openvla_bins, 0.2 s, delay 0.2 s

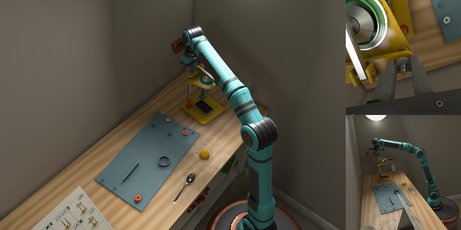R 95 -231 1552, 0 64 77, -75 51 -42, 23. Base. Camera 1347, 0 -64 -77

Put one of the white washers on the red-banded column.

128 128 128 128 128 128 83 128 128 128
